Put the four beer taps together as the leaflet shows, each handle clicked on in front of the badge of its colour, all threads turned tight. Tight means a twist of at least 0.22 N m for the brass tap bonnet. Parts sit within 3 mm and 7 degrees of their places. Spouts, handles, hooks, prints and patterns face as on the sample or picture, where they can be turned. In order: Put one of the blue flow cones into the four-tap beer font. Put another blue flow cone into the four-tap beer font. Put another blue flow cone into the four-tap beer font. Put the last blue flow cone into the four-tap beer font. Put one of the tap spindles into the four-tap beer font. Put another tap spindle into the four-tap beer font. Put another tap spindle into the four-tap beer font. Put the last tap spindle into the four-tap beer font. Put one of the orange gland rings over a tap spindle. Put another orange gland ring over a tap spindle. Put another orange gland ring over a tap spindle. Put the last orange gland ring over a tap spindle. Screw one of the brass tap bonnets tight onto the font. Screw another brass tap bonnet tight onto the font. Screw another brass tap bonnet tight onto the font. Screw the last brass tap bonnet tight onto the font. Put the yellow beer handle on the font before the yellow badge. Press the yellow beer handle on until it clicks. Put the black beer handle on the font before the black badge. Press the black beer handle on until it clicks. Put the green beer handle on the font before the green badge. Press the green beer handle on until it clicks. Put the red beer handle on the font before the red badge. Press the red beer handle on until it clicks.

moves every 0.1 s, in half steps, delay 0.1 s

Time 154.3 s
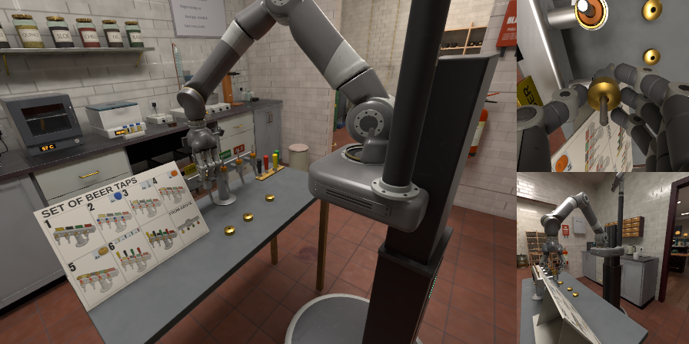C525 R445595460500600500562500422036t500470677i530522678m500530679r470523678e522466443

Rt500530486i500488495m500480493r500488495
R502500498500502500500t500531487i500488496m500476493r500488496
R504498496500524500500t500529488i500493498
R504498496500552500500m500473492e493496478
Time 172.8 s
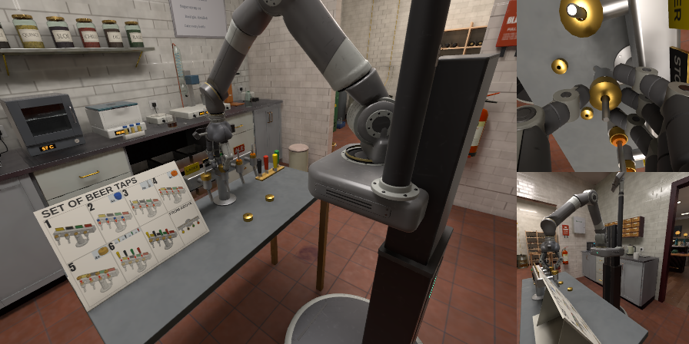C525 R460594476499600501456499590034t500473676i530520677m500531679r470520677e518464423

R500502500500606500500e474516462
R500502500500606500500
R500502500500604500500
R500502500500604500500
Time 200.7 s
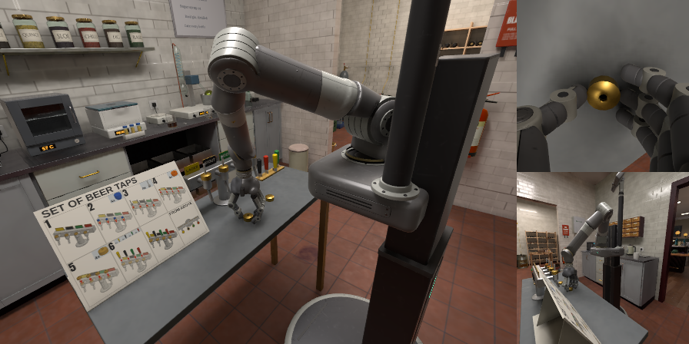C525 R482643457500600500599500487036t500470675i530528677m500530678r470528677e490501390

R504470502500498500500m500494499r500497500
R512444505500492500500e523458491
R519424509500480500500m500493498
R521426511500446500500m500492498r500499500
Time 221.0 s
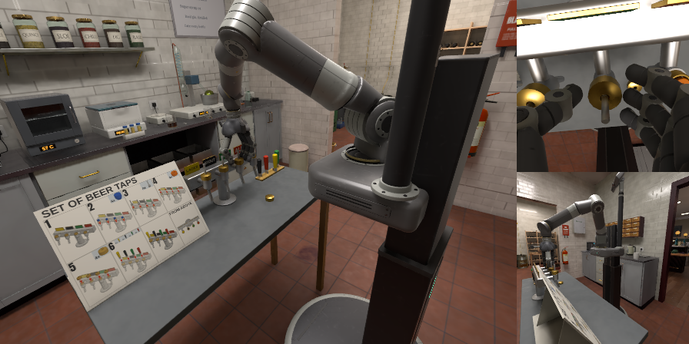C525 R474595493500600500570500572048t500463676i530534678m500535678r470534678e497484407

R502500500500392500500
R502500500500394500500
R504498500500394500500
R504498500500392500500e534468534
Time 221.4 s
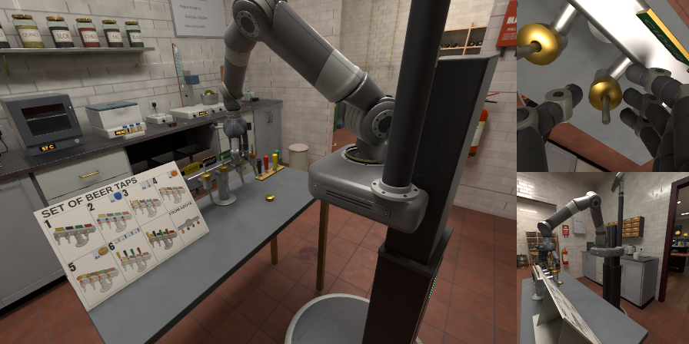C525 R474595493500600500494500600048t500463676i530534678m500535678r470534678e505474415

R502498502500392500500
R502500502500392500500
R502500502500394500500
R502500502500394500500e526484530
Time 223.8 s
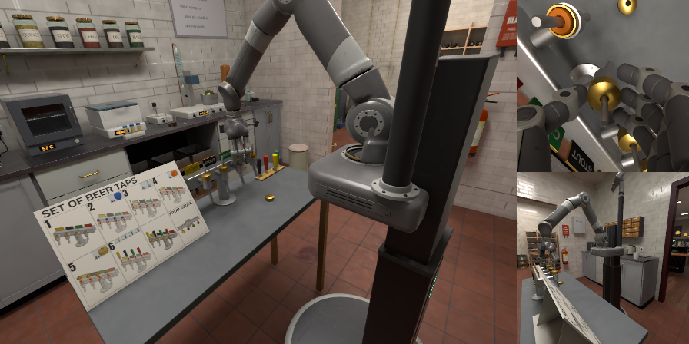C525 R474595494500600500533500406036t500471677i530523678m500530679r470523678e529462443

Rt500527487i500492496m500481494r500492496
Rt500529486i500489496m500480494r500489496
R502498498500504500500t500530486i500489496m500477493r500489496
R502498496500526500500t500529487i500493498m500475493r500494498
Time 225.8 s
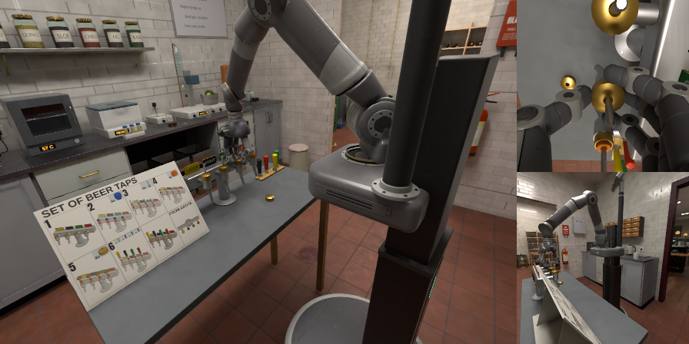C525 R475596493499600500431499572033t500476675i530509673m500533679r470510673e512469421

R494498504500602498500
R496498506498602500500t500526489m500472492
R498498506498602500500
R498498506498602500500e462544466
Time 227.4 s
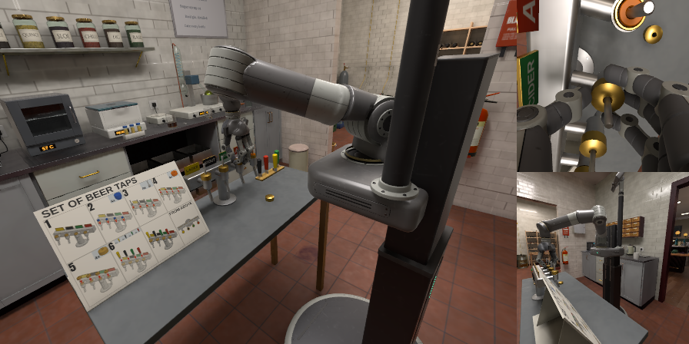C525 R473596495500600500584500446033t500476675i530509673m500533679r470510673e485508398

R506498496500538500500
R504498496500538500500
R504498494500538502500
R504498494500538502500
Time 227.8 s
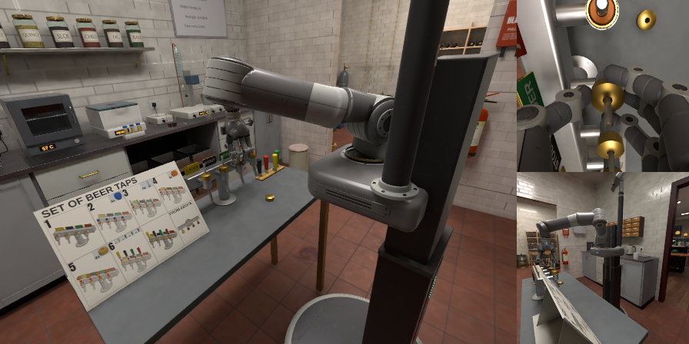C525 R474596495501600500565500424033t500476675i530509673m500533679r470510673e484513397

R504498494500538500500
R504498494500538500500
R504498494500536502500
R502498494500528502500
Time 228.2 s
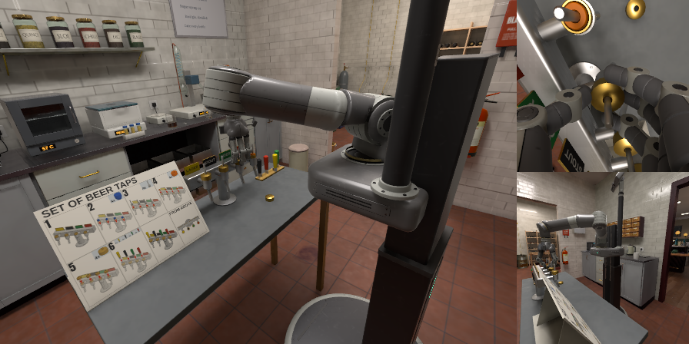C525 R474596495500600500542500409033t500476675i530509673m500533679r470510673e483517397

R502498494500520500500
R502498494500516500500
R500498498500498500500
hold
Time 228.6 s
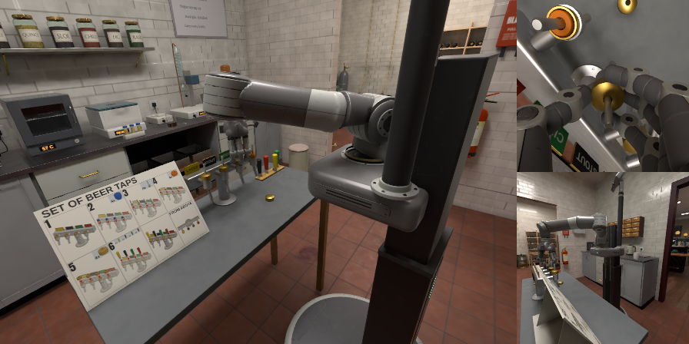C525 R474596495500600500529500404033t500476675i530509673m500533679r470510673e482519397

hold
hold
hold
R502498496502518500500
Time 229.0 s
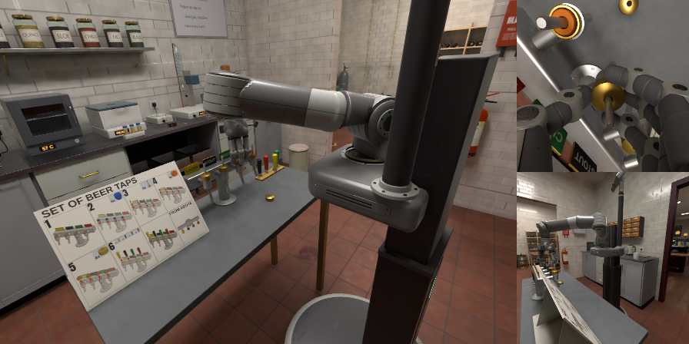C525 R474596495500600500532500405033t500477675i530509673m500533679r470510673e482519397

R502498496502532500500
R502498496500538502500
R504498496500540502500
R504500496500536500500
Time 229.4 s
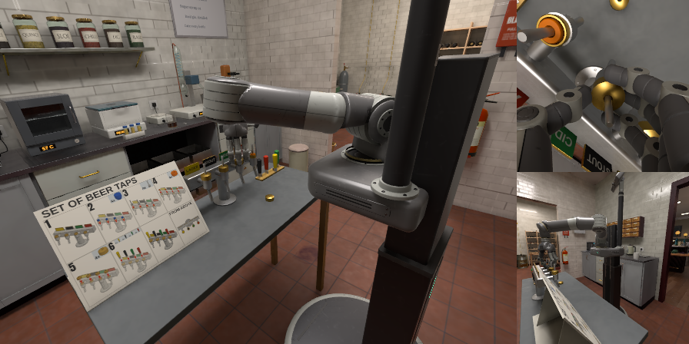C525 R474596495500600500511500401034t500477675i530509673m500534679r470509673e482521397

R506498496500530500500t500525489m500470490
R506498496500520500500
Rt500527488i500499500m500467489r500498500
Rt500526489m500468490
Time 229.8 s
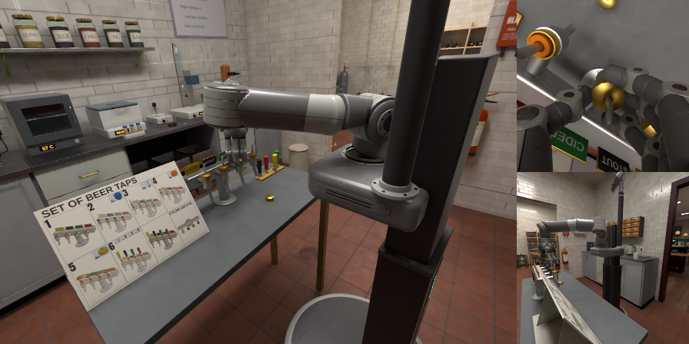C525 R474596495500600500494500400033t500477675i530509673m500533679r470509673e481525397

hold
Rt500520492m500476493
Rt500507498i500501500m500491498r500501500
R500496496t500499500i500502500m500501500r500502500
Rt500498500i500503500m500502500r500503500
R502496496t500497500i500504501m500503500r500504501
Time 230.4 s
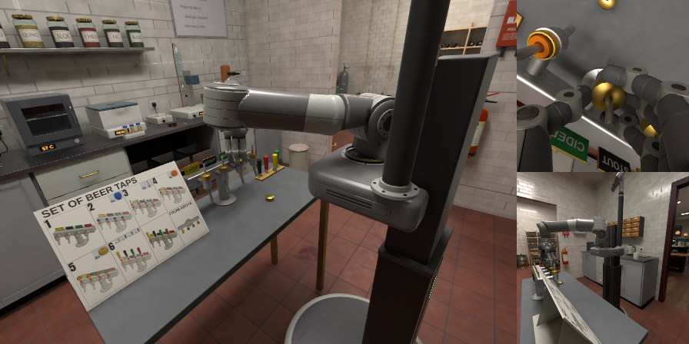C525 R474596495500600500494500400036t500476676i530508672m500534679r470508673e481525397

R502496498t500497500i500505501m500504500r500505501
Rt500488499i500519503m500509499r500520503
Rt500487499i500521504m500505499r500521504
Rt500490500i500519504m500501499r500519504
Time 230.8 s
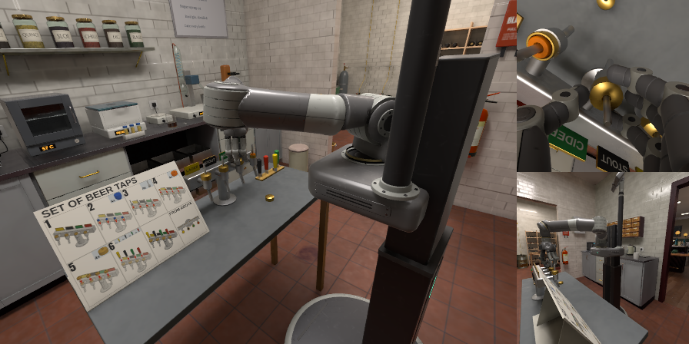C525 R475595495500600500494500400045t500470676i530515674m500539679r470516674e481524396

Rt500496500m500495499
R500500500500494500500t500501501
R498500498500468500500m500495500
R498502496500438500500t500502500i500500501m500499500r500499500
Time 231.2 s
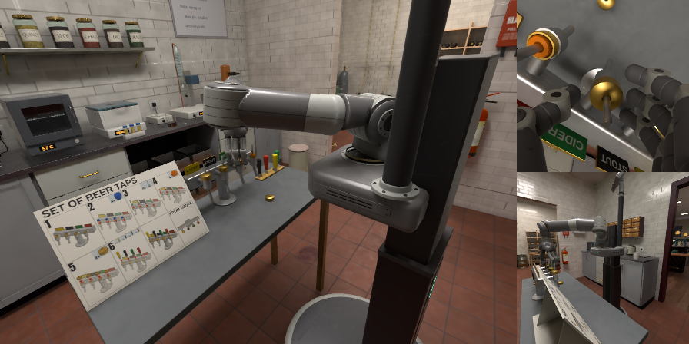C525 R475595495500600500496500400053t500462675i530534677m500538678r470534678e481524396

R500502496500426500500t500509498i500495499m500496499r500495499
R500502498500430500500t500503499i500499500m500499500r500499500
R500502498500456500500t500499500i500501500m500498500r500501500
Rt500497501
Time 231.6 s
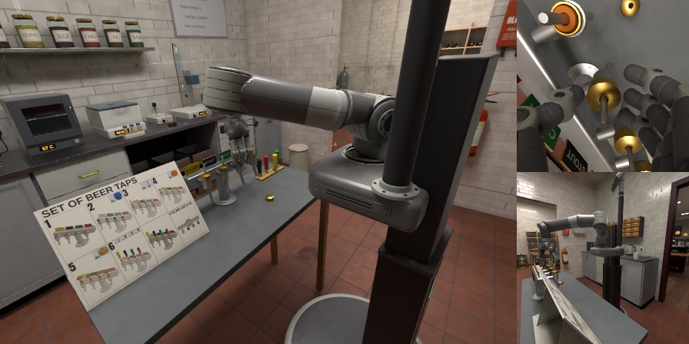C525 R474596494500600500545500411045t500467675i530531677m500535677r470531677e483515397

hold
hold
Rt500504500i500496500m500496500r500497500
Rt500512500i500489500m500489500r500489500
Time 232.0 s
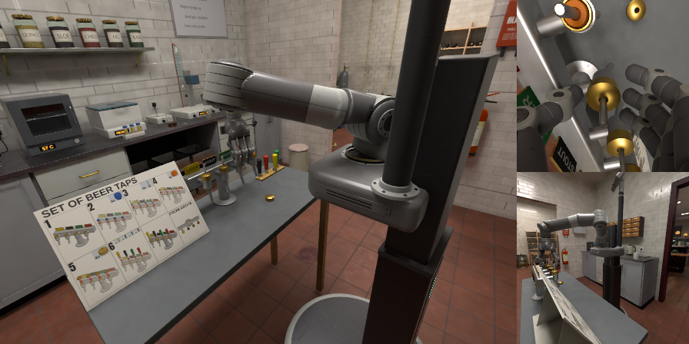C525 R474596494500600500551500414047t500464676i530534678m500534678r470534678e483514397

Ri500489500m500489500
Rt500512500i500488500m500493500r500489500
R500500500t500505498i500500499m500497499r500500499
Rt500518493i500496498m500489497r500496498
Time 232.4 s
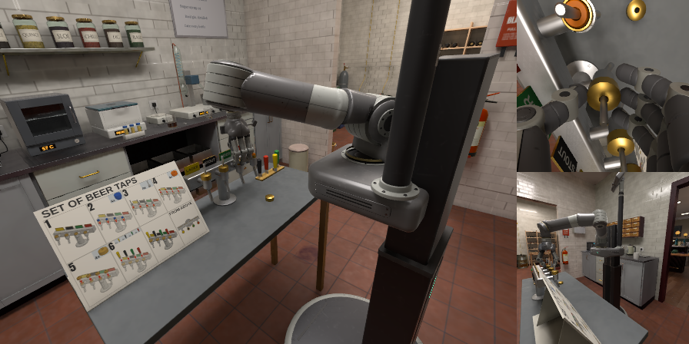C525 R474596494500600500550500414036t500471677i530522678m500530679r470522678e483514397

Rt500529487i500491496m500482494r500491496
Rt500532485i500488495m500480493r500488495
R502500498500502500500t500533485i500488496m500476492r500488496
R502498496500516500500t500531486m500474492e496516494
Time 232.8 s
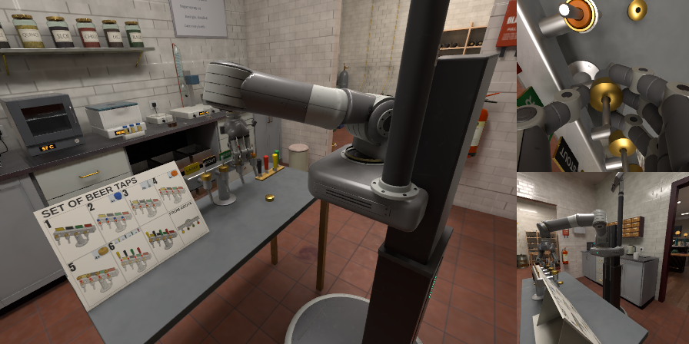C525 R474596495500600500550500413034t500475675i530513673m500532678r470514673e483514397

R504498494502530500500m500473492r500496500
R504498494502536500500m500472492
R506496494500536502500
R508496494500528502500i500501501m500472491
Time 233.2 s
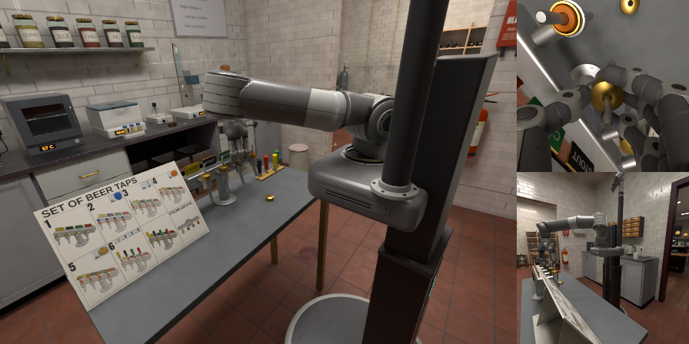C525 R473596495500600500531500405033t500476675i530507672m500532679r470508673e482518396

R502498498500500500500
hold
hold
hold
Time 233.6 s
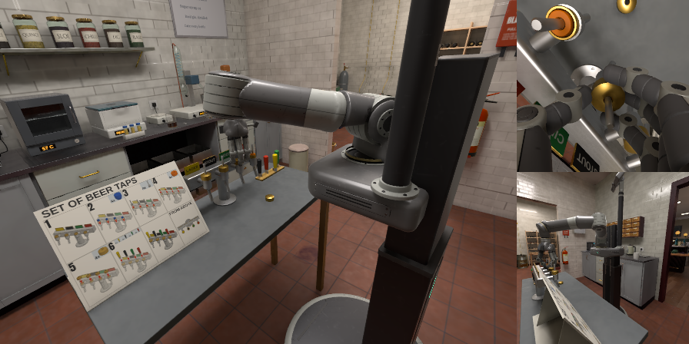C525 R474596495500600499529499404033t500476675i530508673m500533679r470508673e482519398

hold
Rt500527488i500499500
Rt500513495m500486497
R500496494t500499500i500501500m500500501
R500494496t500498500i500502500m500501500r500502500
R500494496t500498500i500504500m500503500r500503500
Rt500498499i500505500m500504499r500505500
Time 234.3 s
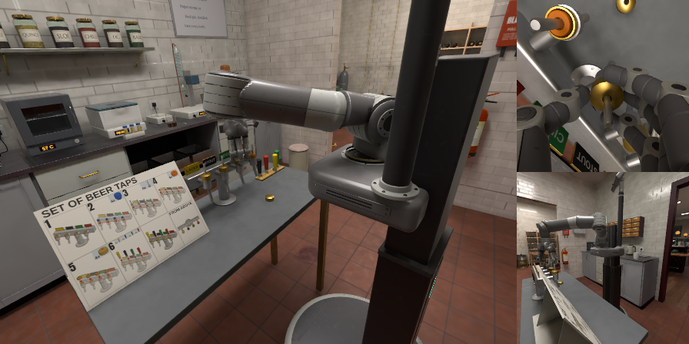C525 R474596495500600499529499404038t500473675i530509673m500534679r470509673e482519397

Rt500492500i500518503m500508499r500517503
R500498500t500488500i500523504r500521504
Rt500488500i500520504m500502499r500519504
Rt500494501m500497500r500513503
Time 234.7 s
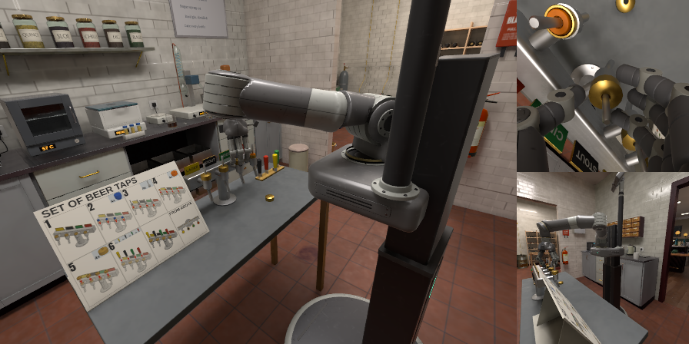C525 R474595495500600500529500404053t500465675i530527676m500541678r470526676e482518397

Rt500499501i500505502m500495500
R504486498i500503501r500504501
R508460496t500501500
R527444488
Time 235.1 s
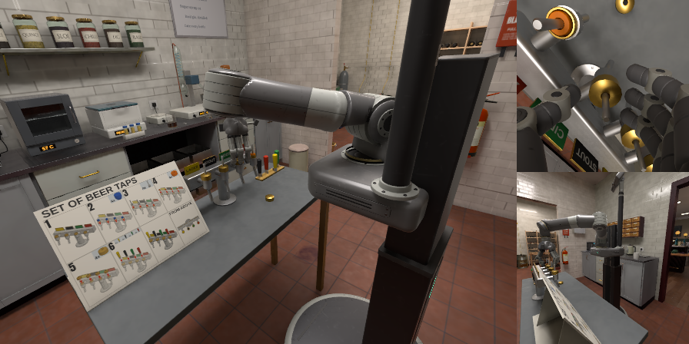C525 R474593494500600500529500404052t500461676i530535678m500537678r470535678e482518396

R556444473500498500500
R568460466500474500500
R566486468500436500500
R556504473500408498500
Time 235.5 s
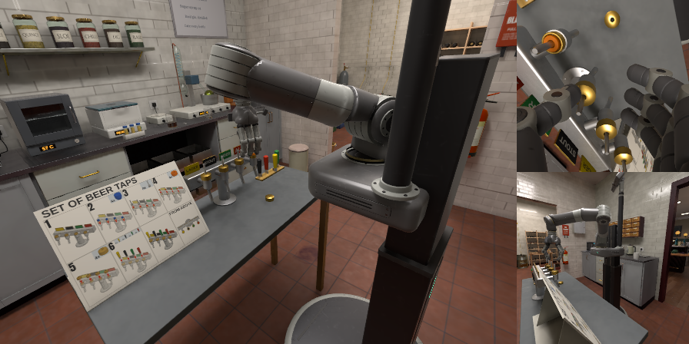C525 R486583489499600500543501410052t500462676i530536678m500537678r470535678e487506391

R547512479500396498500
R541512482500394498500
R537514482500396498500
R537518484500396498500
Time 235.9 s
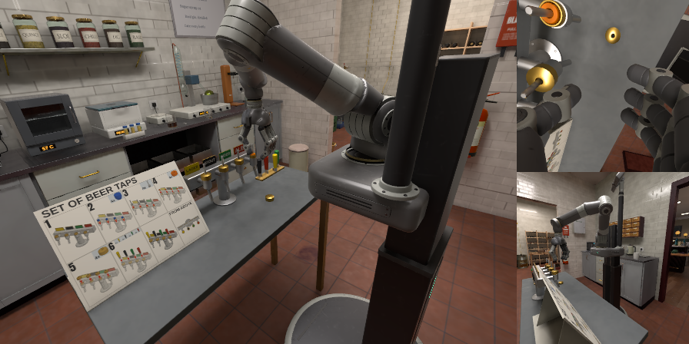C525 R496586484500600500594501467052t500462676i530536678m500537678r470536678e497488389

R537522486500396500500
R535524488500396500500
R533528490500396498500
R529532492500396498500e543454543
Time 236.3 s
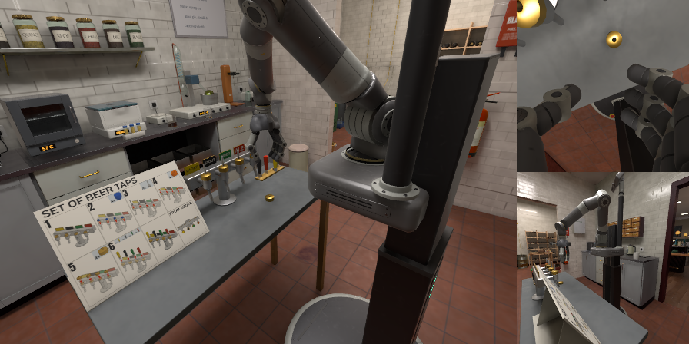C525 R504591481500600500589500546052t500462676i530536678m500536678r470536678e509472395

R522536497500396500500e539462552
R518538503500398500500e532468560
R514540507502396500500e526476564
R508542508502396500500e520486563
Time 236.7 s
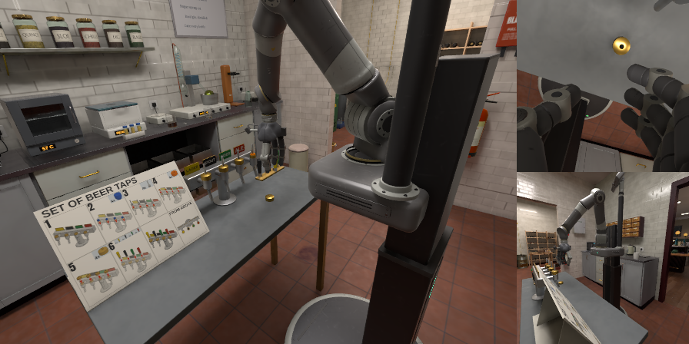C525 R509599481500600500528500596052t500462676i530536678m500536678r470536678e518463408

R503542510500396500500e514494565
R499540514500396500500e510500565
R499540516500396500500e508504565
R497540516500396500500e508508565
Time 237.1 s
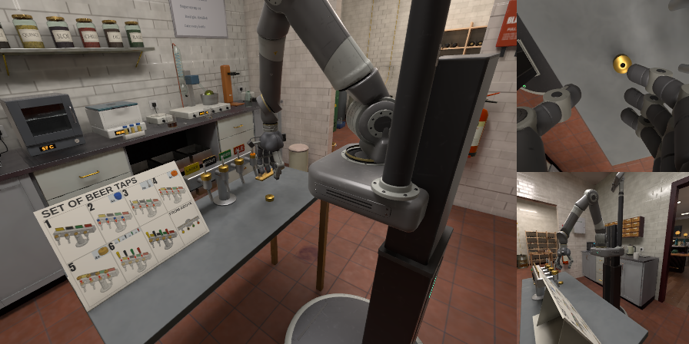C525 R509609483500600500450500586052t500462676i530536678m500536678r470536678e521461422

R495540518502396500500e508510563
R493540518502398500500e508512563
R493540518500398500500e508514565
R491542519500404500500e506522564
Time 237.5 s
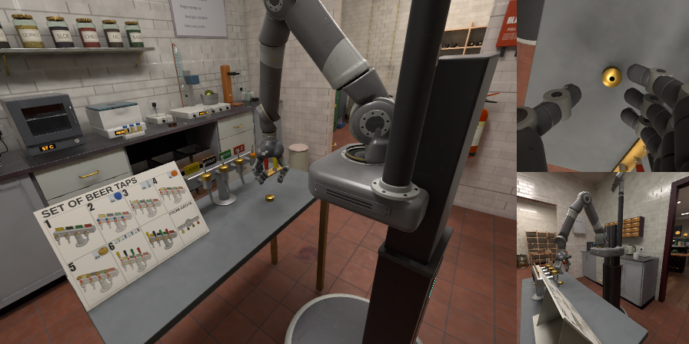C525 R508618487500600501403500524052t500462676i530536678m500536678r470536678e522464436

R489550523500420500500e500530564
R489550521500446502500e495532556
R493540516500476502500
R496524508
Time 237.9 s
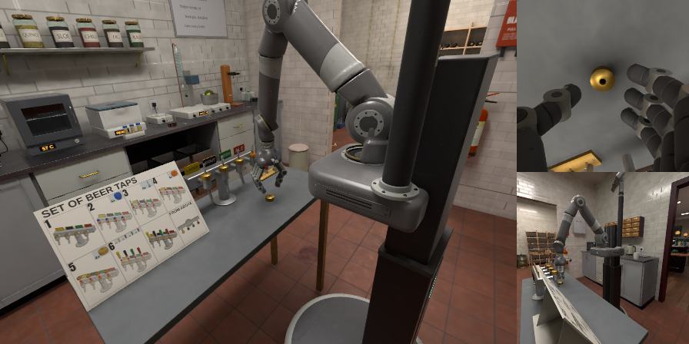C525 R506629492500600500404500472052t500462676i530536678m500536678r470536678e522470450

R500510502
hold
hold
hold
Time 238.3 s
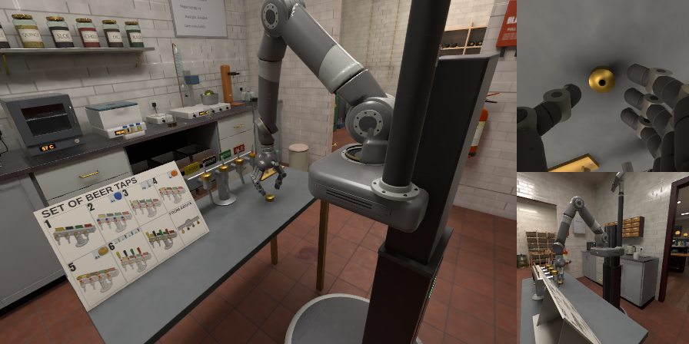C525 R506631492500600500404500471052t500462676i530536678m500536678r470536678e521473453

R500518502
R500538504
R500542504
R500536500
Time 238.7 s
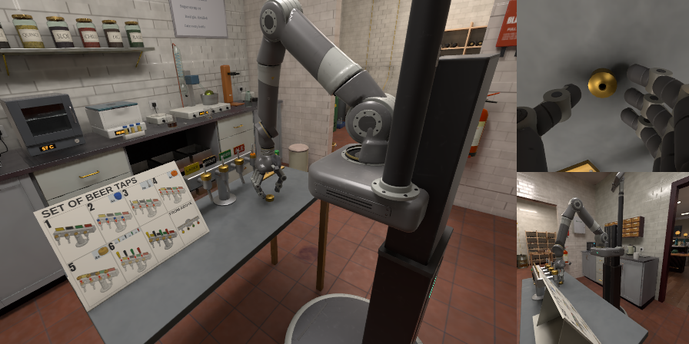C525 R505637493500600500404500471052t500462676i530536678m500536678r470536678e520476456

R502530498
R500522500
R500510502
R500502500
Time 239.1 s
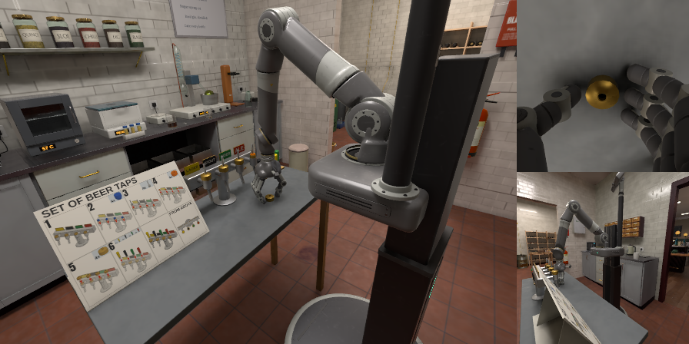C525 R505642493500600500404500471052t500462676i530536678m500536678r470536678e518480460

hold
hold
Rt500504500i500496500m500495500r500496500
Rt500512500i500488500m500488500r500488500
Rt500512500m500488500
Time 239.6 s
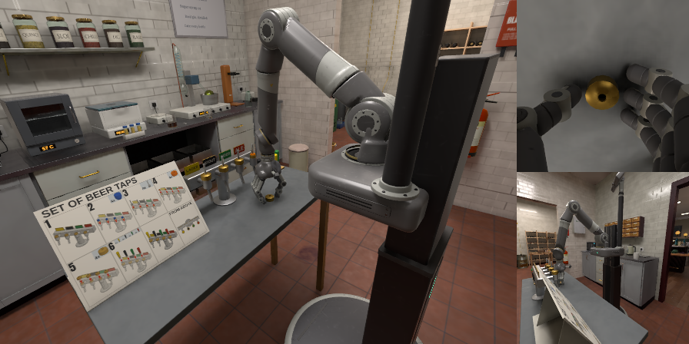C525 R505642493500600500404500471048t500463676i530534678m500534678r470534678e518481461

Rt500504500i500499500m500498500r500498500
Rt500505498i500500499m500498498r500500499
Rt500506497i500500499m500496498r500500499
R500498500
